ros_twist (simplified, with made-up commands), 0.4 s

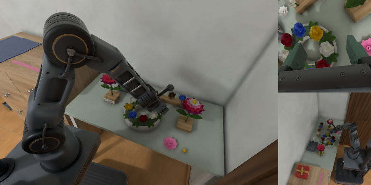R 393 -334 168, 55 -27 -79, -53 -84 -8, 86. Camera -111 -340 720, 71 16 -69, 26 -96 5

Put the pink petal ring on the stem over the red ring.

twist: {linear: {x: -0.179, y: -0.186, z: -0.080}, angular: {x: -0.24, y: -0.14, z: 0.34}}
gripper: {position: 0.086}
